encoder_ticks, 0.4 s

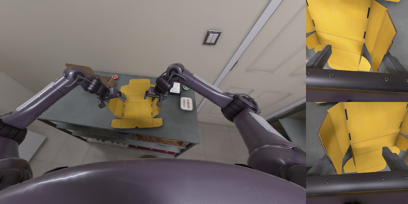R joints 60 24 -64 89 -77 -31 140, 538 -9 159, 26 26 -93, -2 96 27, 105. L joints 50 55 -52 98 -74 -17 122, 534 233 159, 26 -25 -93, -2 96 -27, 105. Torso joints 858. Base. Head -1 55. Camera 131 1 708, 57 -1 -82, -1 -100 0
2729,2323,1315,3058,1173,1690,3639,105,2613,2678,1458,3161,1207,1856,3435,105,858,0,0,2048,2039,2673

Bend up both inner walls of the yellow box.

2776,2365,1249,3071,1170,1719,3654,105,2627,2708,1434,3147,1205,1845,3404,105,859,0,0,2048,2040,2673
